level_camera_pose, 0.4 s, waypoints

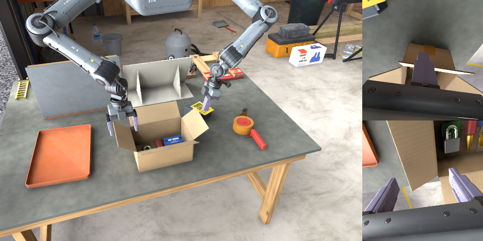R -237 774 922, 3 100 -8, 95 0 31, 94. L 128 796 1118, -24 97 -8, 31 0 -95, 0. Base. Camera 999, 1 62 79, 100 -1 0
R441694481503600492595500531094 L532699530476597492531500405000 B500500500

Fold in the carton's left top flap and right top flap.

R442705480503600492595500531094 L528709528475597492531500405000
